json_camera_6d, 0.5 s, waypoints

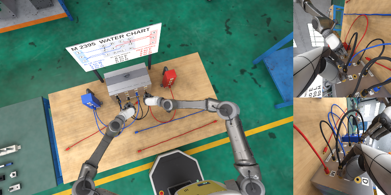R 3 -17 1270, -23 -53 81, -95 29 -8, 2, tips 17 39 134, 17 65 136, 7 49 66, -11 47 59. L -127 50 1176, -22 -53 82, -95 29 -8, 2, tips 16 -37 134, 25 -62 136, 7 -49 67, -11 -47 59. Base. Camera 1350, 1 -24 -97
{"right": {"position": [0.003, -0.017, 1.270], "rotation": [0.193, 0.795, 0.575, -0.954, 0.290, -0.081], "gripper": 0.002, "thumb": [0.017, 0.039, 0.134], "index": [0.017, 0.065, 0.136], "middle": [0.007, 0.049, 0.066], "ring": [-0.011, 0.047, 0.059]}, "left": {"position": [-0.127, 0.050, 1.176], "rotation": [0.194, 0.797, 0.572, -0.955, 0.287, -0.076], "gripper": 0.002, "thumb": [0.016, -0.037, 0.134], "index": [0.025, -0.062, 0.136], "middle": [0.007, -0.049, 0.067], "ring": [-0.011, -0.047, 0.059]}, "base": [0.000, 0.000, 0.000]}

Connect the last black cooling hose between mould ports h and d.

{"right": {"position": [0.005, -0.017, 1.270], "rotation": [0.193, 0.795, 0.575, -0.954, 0.290, -0.081], "gripper": 0.000, "thumb": [0.025, 0.060, 0.126], "index": [0.021, 0.040, 0.127], "middle": [0.007, 0.048, 0.067], "ring": [-0.011, 0.047, 0.059]}, "left": {"position": [-0.123, 0.048, 1.177], "rotation": [0.195, 0.797, 0.572, -0.955, 0.287, -0.075], "gripper": 0.000, "thumb": [0.020, -0.059, 0.126], "index": [0.021, -0.037, 0.125], "middle": [0.007, -0.049, 0.068], "ring": [-0.011, -0.046, 0.060]}, "base": [0.000, 0.000, 0.000]}
